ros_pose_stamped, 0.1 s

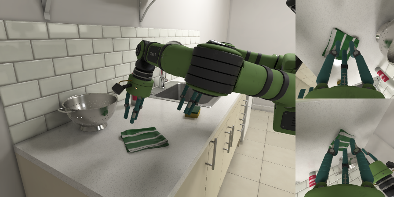R 394 205 137, 25 43 -87, -53 81 25, 31. L 544 325 121, 25 12 -96, 92 29 28, 26. Camera 151 819 383, 52 -80 -30, -84 -54 -2
right_pose: {position: {x: 0.3939, y: 0.2050, z: 0.1375}, orientation: {x: -0.247, y: 0.934, z: 0.181, w: 0.183}}
right_gripper: {position: 0.0314}
left_pose: {position: {x: 0.5439, y: 0.3245, z: 0.1206}, orientation: {x: 0.582, y: 0.801, z: 0.123, w: 0.070}}
left_gripper: {position: 0.0259}

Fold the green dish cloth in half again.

right_pose: {position: {x: 0.3939, y: 0.2046, z: 0.1376}, orientation: {x: -0.247, y: 0.934, z: 0.181, w: 0.183}}
left_pose: {position: {x: 0.5405, y: 0.3322, z: 0.0984}, orientation: {x: 0.650, y: 0.752, z: 0.094, w: 0.051}}
